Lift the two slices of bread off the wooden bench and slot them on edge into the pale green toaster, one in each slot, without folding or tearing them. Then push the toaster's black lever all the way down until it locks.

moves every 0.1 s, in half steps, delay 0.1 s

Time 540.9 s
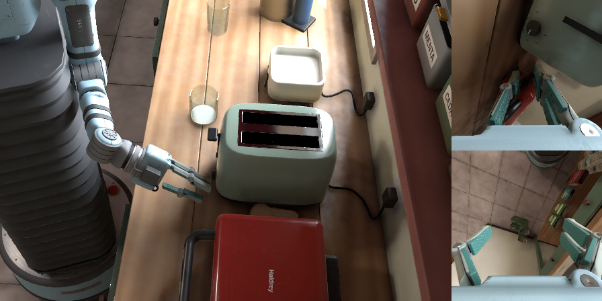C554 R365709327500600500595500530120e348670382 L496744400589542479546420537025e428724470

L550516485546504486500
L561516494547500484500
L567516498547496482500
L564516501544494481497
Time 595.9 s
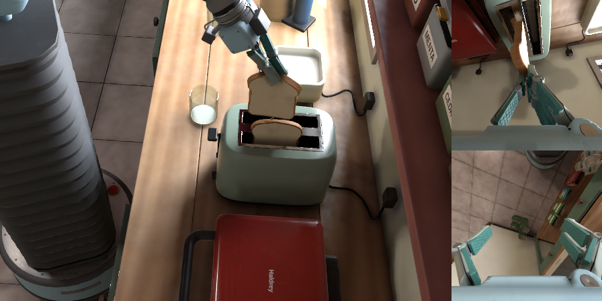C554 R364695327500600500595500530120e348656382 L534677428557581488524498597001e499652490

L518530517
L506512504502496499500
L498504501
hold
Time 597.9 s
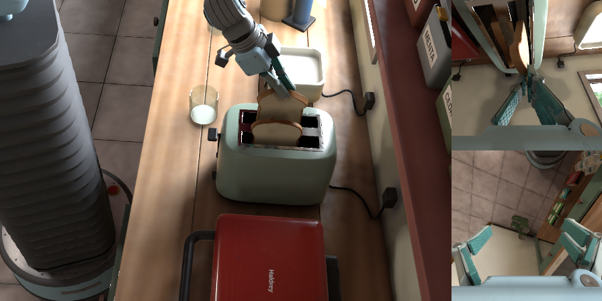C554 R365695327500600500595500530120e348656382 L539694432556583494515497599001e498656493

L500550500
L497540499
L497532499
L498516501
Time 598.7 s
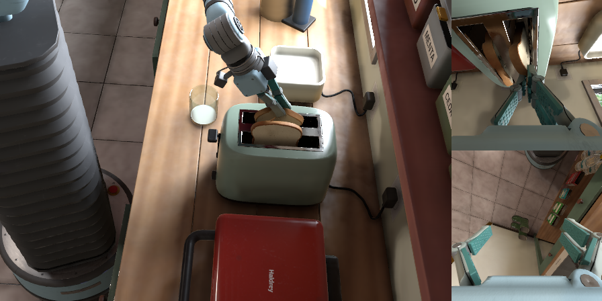C554 R365695327500600500595500530120e348656382 L538707431556583494515497599001e495665493

L500498500500500500528
L501498502
L499498504
L498488505
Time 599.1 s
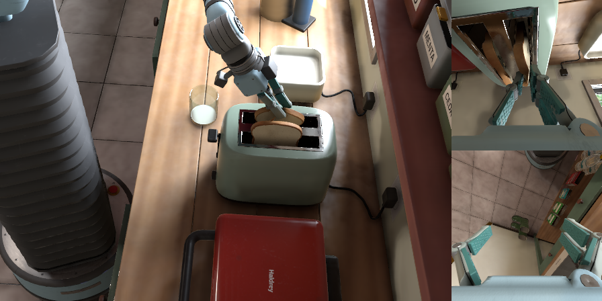C554 R365695327500600500595500530120e348656382 L539707431556583494515497599021e495664493

L493474504
L491454503
L487442500
L491460499
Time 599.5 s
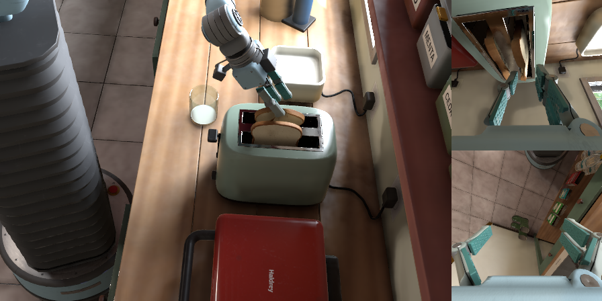C554 R365695327500600500595500530120e348656382 L537701432556583494515497599034e497658495

hold
L500498500
hold
L499498503499500498500
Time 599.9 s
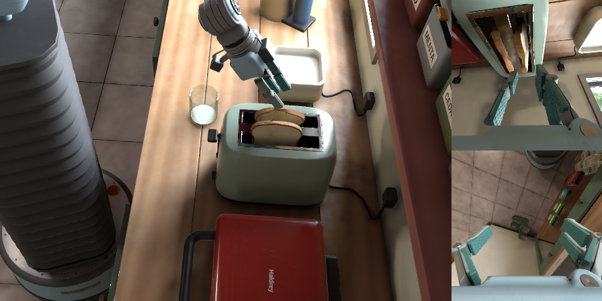C554 R364695327500600500595500530120e348656382 L536696432556583494515497599034e498654495

L489494504497498492500
L476488504496498482500
L472486503495500468500
L473486501493504460500
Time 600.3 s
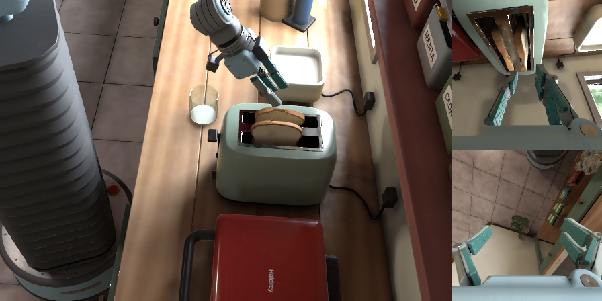C554 R365695327500600500595500530120e348656382 L534695433562578493514497599034e498650497

L474486492486508460500
L471488484483512462494
L466490482479512465500
L460490482478510467484
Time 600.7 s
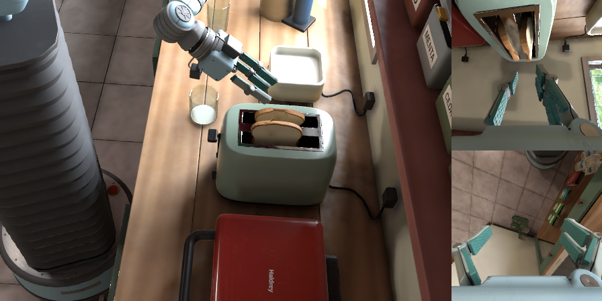C554 R364695327500600500595500530120e348656382 L528692431581556483519502598034e495660499

L458494487479508469500
L453500493481504469489
L447506499485500467500
L442514505489496468490
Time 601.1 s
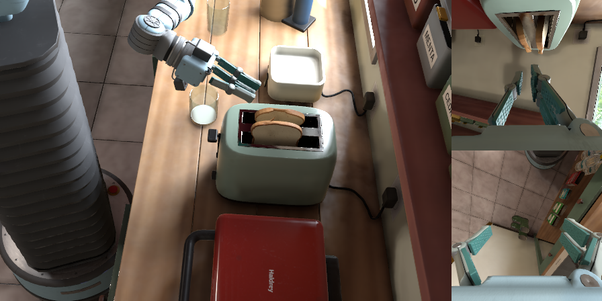C554 R365695327500600500595500530120e348656382 L518690428590533471527512596010e480685502

L439528506496494470500
L437544502503492472500
L441568495509494478500
L451586485514500485500
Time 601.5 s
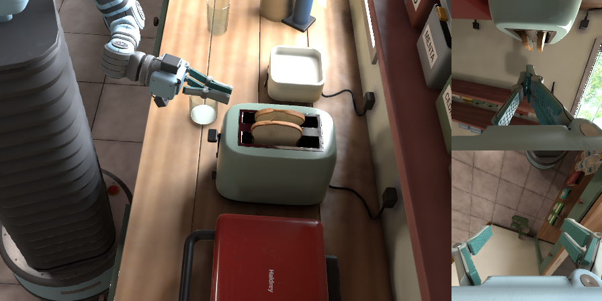C554 R365695327500600500595500530120e348656382 L506696429596511475524509597000e442707500

L471584483512504492500
L494566487506506498500
L502540495
L502514499
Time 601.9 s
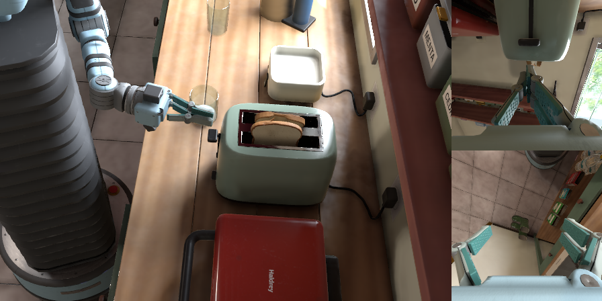C554 R364695327500600500595500530120e348656382 L499712426597505475525500597000e427709498

L500502500501502504500
hold
hold
L497510499
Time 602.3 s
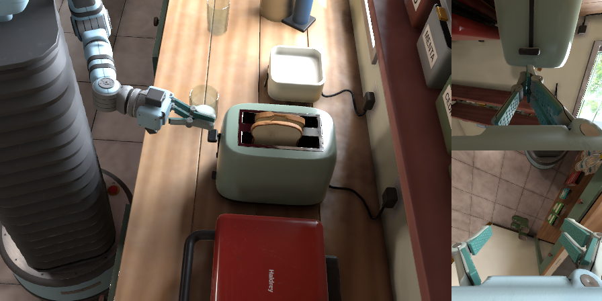C554 R365695327500600500595500530120e348656382 L499714426596507473527500596000e427709499

L500522500
L500532500
L500538500
L500540500
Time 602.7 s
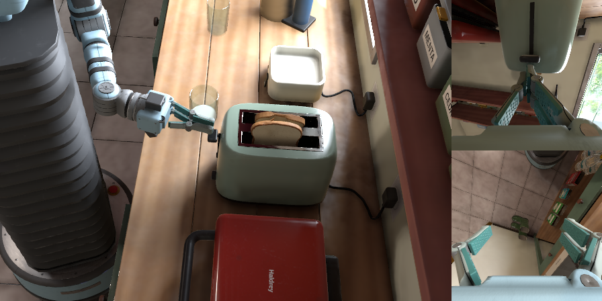C554 R365695327500600500595500530120e348656382 L499718426596506473527500596000e427709498

L501548502
L501556502
L501556502
L503554501
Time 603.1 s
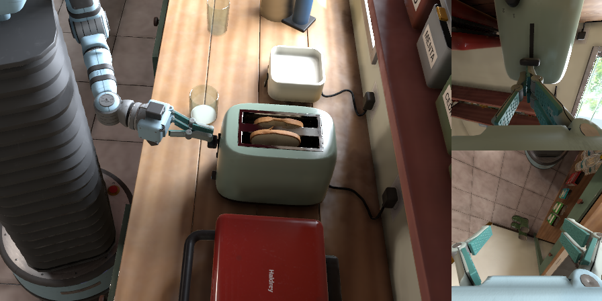C554 R364695327500600500595500530120e348656382 L499725426596503473527500596000e427709497

L503552501
L503548501
L503544501
L503542501
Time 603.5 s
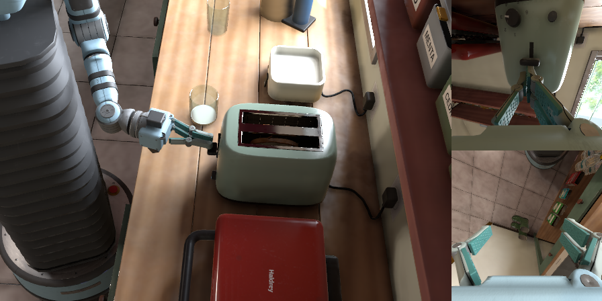C554 R363695328500600500595500530120e348656382 L499732426596502473527500596000e427710494

L503534501
hold
L500510500
hold
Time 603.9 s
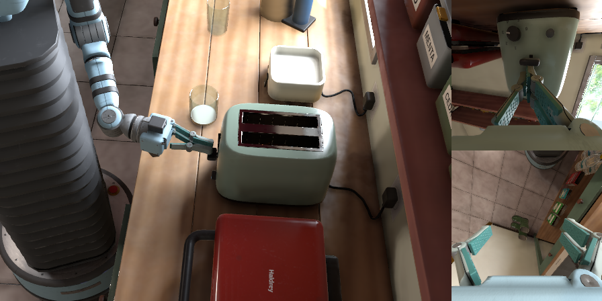C554 R364695327500600500595500530120e348656382 L499736426596505473527500596000e427710494

hold
L500514500
L500516500
hold
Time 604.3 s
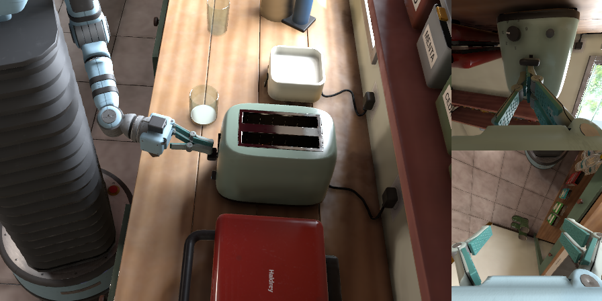C554 R364695327500600500595500530120e348656382 L499736426596505473527500596000e427710493

hold
hold
L500500500
L500484500
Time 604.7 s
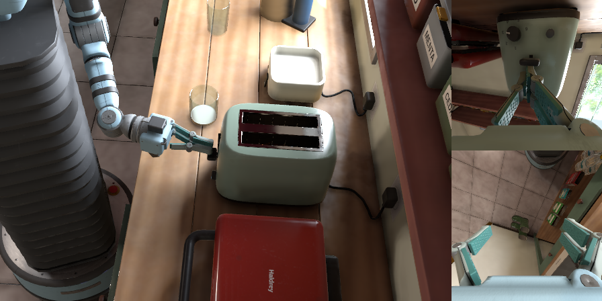C554 R364695327500600500595500530120e348656382 L499736426596504473527500596000e427710493

L498470501
L498464501
L499476503
hold
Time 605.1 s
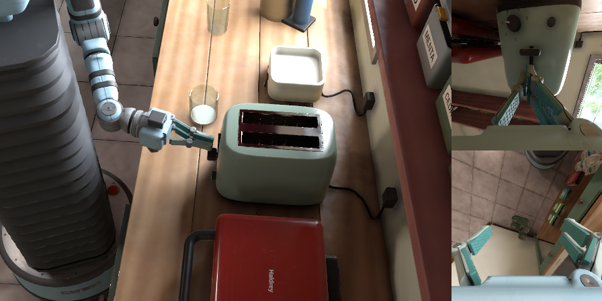C554 R365695327500600500595500530120e348656382 L499731425596507473527500596000e426709496

hold
hold
hold
hold
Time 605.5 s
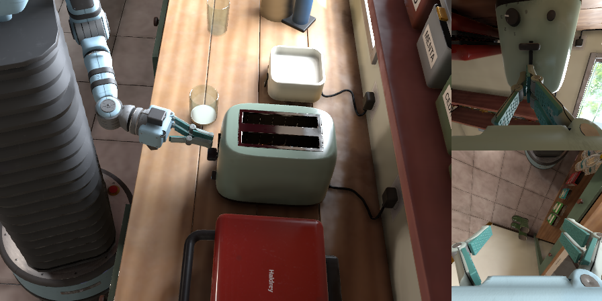C554 R364695327500600500595500530120e348656382 L499730426596507473527500596000e427709496

L486490503500500500510
L472480505500502500533
L468474513499510498500
L472472522499516498540
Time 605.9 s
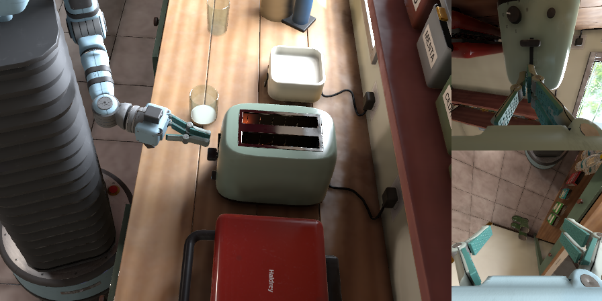C554 R365695327500600500595500530120e348656382 L496728426596507473527500596006e424709497

L473472526500520500534
L476472527499522498528
L481478524499518498500
L484484516499512498500
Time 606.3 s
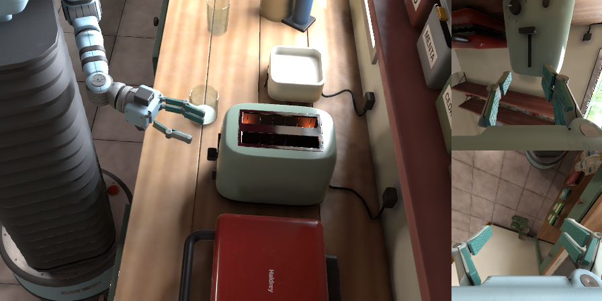C554 R364695327500600500595500530120e348656382 L490722431591507460540500591064e421704510

L492490507499506498500
hold
hold
hold
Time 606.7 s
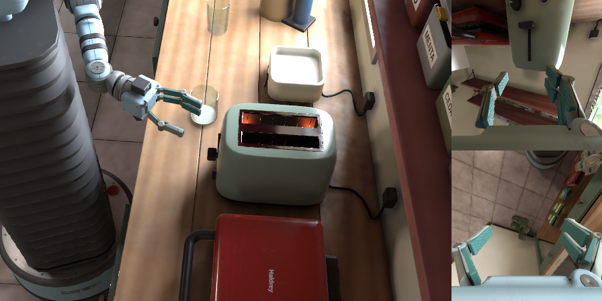C554 R364695327500600500595500530120e348656382 L488720433589507454546500589070e420702516

hold
hold
hold
hold
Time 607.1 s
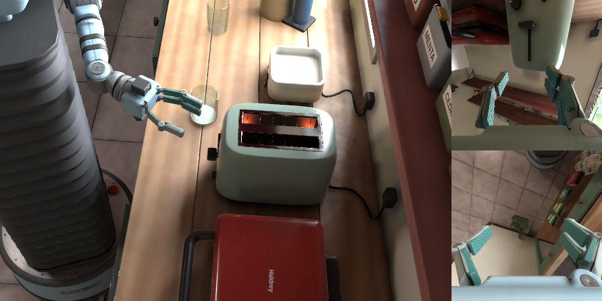C554 R365695327500600500595500530120e348656382 L488720433589507454546500589070e420702516

hold
hold
hold
hold
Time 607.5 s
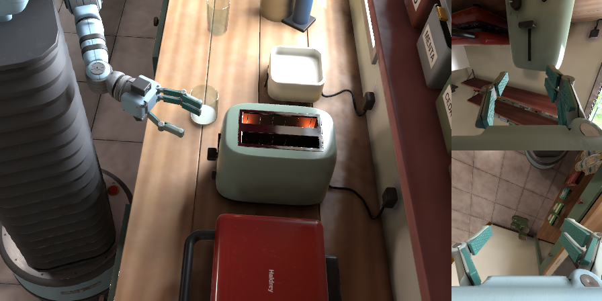C554 R364695327500600500595500530120e348656382 L488720433589506454546500589070e420702516

done
